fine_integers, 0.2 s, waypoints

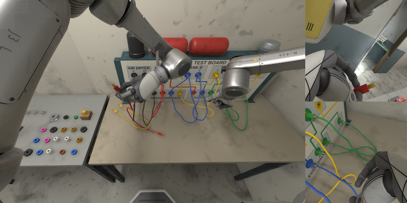R 555 -321 242, 44 35 -83, 0 -92 -39, 10, tips 17 32 122, 18 69 124, 7 47 80, -11 43 71. L 452 114 414, 21 88 -42, 98 -22 3, 1, tips 18 -38 122, 21 -61 123, 7 -49 67, -11 -47 60. Base. Head -1 47. Camera 136 -4 703, 68 -1 -73, -1 -100 0
55542,-32120,24216,-26784,1217,-6148,1011,1661,3190,12214,1787,6949,12397,684,4694,8007,-1071,4338,7079,45240,11364,41393,-17144,-13982,-11189,118,1751,-3758,12237,2141,-6096,12334,678,-4896,6704,-1101,-4664,5960,0,0,0,-111,8213

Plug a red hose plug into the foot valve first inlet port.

55538,-32139,24224,-26776,1216,-6157,976,1650,3214,12204,1771,6977,12388,674,4691,7967,-1069,4333,7036,45462,11266,44408,-18265,-12428,-12516,0,1448,-5544,11450,2241,-4696,11534,678,-4896,6804,-1102,-4667,5952,16,-2,0,-111,8212
